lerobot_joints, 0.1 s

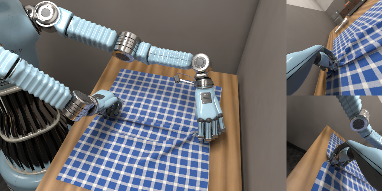R joints 128 8 -130 69 -151 -48 -115, 433 248 17, 1 1 -100, -56 83 0, 0, tips 18 84 125, 25 101 126, 8 94 128, -11 90 122, -28 93 106. L joints 62 55 10 29 73 -71 -72, 701 495 18, 7 8 -99, -86 51 -2, 0, tips 15 -78 126, 24 -92 127, 6 -94 128, -11 -90 123, -28 -93 106. Torso joints 233. Camera 1103 -14 752, -62 40 -67, 53 85 2
{"right_j1.pos": 127.6, "right_j2.pos": 7.6, "right_j3.pos": -130.3, "right_j4.pos": 69.1, "right_j5.pos": -150.5, "right_j6.pos": -48.2, "right_j7.pos": -114.6, "right_grip.pos": 0, "right_thumb_x.pos": 17.7, "right_thumb_y.pos": 84.5, "right_thumb_z.pos": 124.7, "right_index_x.pos": 25.1, "right_index_y.pos": 100.8, "right_index_z.pos": 126.5, "right_middle_x.pos": 7.9, "right_middle_y.pos": 94.5, "right_middle_z.pos": 127.7, "right_ring_x.pos": -11.1, "right_ring_y.pos": 90.2, "right_ring_z.pos": 122.4, "right_little_x.pos": -27.7, "right_little_y.pos": 92.9, "right_little_z.pos": 106.4, "left_j1.pos": 61.6, "left_j2.pos": 55.4, "left_j3.pos": 10.3, "left_j4.pos": 29.1, "left_j5.pos": 73.1, "left_j6.pos": -70.6, "left_j7.pos": -71.9, "left_grip.pos": 0, "left_thumb_x.pos": 15.1, "left_thumb_y.pos": -78.5, "left_thumb_z.pos": 126.4, "left_index_x.pos": 23.8, "left_index_y.pos": -92.4, "left_index_z.pos": 126.8, "left_middle_x.pos": 6.5, "left_middle_y.pos": -94.5, "left_middle_z.pos": 128.1, "left_ring_x.pos": -11.0, "left_ring_y.pos": -90.4, "left_ring_z.pos": 122.6, "left_little_x.pos": -27.5, "left_little_y.pos": -93.1, "left_little_z.pos": 106.0, "t1.pos": 233.3}

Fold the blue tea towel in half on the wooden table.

{"right_j1.pos": 129.8, "right_j2.pos": 10.2, "right_j3.pos": -129.8, "right_j4.pos": 71.2, "right_j5.pos": -150.2, "right_j6.pos": -49.1, "right_j7.pos": -113.8, "right_grip.pos": 0, "right_thumb_x.pos": 17.7, "right_thumb_y.pos": 101.5, "right_thumb_z.pos": 115.7, "right_index_x.pos": 24.0, "right_index_y.pos": 94.7, "right_index_z.pos": 125.0, "right_middle_x.pos": 6.2, "right_middle_y.pos": 84.2, "right_middle_z.pos": 124.9, "right_ring_x.pos": -11.1, "right_ring_y.pos": 90.1, "right_ring_z.pos": 122.5, "right_little_x.pos": -27.6, "right_little_y.pos": 92.8, "right_little_z.pos": 106.3, "left_j1.pos": 60.5, "left_j2.pos": 56.0, "left_j3.pos": 10.4, "left_j4.pos": 34.8, "left_j5.pos": 72.8, "left_j6.pos": -71.7, "left_j7.pos": -67.6, "left_grip.pos": 0, "left_thumb_x.pos": 18.0, "left_thumb_y.pos": -99.4, "left_thumb_z.pos": 117.8, "left_index_x.pos": 21.9, "left_index_y.pos": -81.0, "left_index_z.pos": 122.7, "left_middle_x.pos": 5.7, "left_middle_y.pos": -84.4, "left_middle_z.pos": 124.7, "left_ring_x.pos": -11.0, "left_ring_y.pos": -90.9, "left_ring_z.pos": 122.6, "left_little_x.pos": -27.4, "left_little_y.pos": -92.9, "left_little_z.pos": 105.9, "t1.pos": 233.5}
